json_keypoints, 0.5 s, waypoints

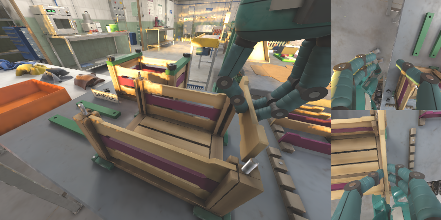R 315 -147 197, 2 -13 -99, -49 -87 10, 1, tips 0 -10 144, 12 8 146, -12 8 146. L 299 329 252, 0 0 -100, 93 -36 0, 39, tips 0 29 145, 12 -27 146, -12 -28 147. Base. Head -5 38. Camera 194 -7 294, 78 -7 -62, -9 -100 0
{"right": {"points": [313.1, -131.1, 316.2, 320.5, -137.3, 196.1, 310.0, -155.8, 198.3], "thumb": [0.0, -10.3, 144.5], "index": [11.5, 7.9, 146.3], "middle": [-11.5, 8.5, 146.0]}, "left": {"points": [298.1, 328.8, 372.0, 326.3, 318.2, 252.1, 270.9, 339.8, 251.9], "thumb": [0.0, 29.0, 145.1], "index": [11.5, -27.5, 146.2], "middle": [-11.5, -27.6, 146.8]}, "base": [0.0, 0.0, 0.000], "head": [-0.088, 0.664]}

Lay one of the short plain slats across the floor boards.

{"right": {"points": [310.6, -129.0, 301.0, 316.2, -134.7, 180.8, 306.5, -152.1, 182.8], "thumb": [0.0, 18.4, 126.7], "index": [11.5, -17.9, 131.4], "middle": [-11.5, -13.5, 134.2]}, "left": {"points": [298.1, 328.8, 372.0, 326.4, 318.1, 252.1, 270.9, 339.8, 251.9], "thumb": [0.0, 29.1, 145.1], "index": [11.5, -27.6, 146.2], "middle": [-11.5, -27.7, 146.7]}, "base": [-0.1, -0.1, 0.000], "head": [-0.087, 0.664]}
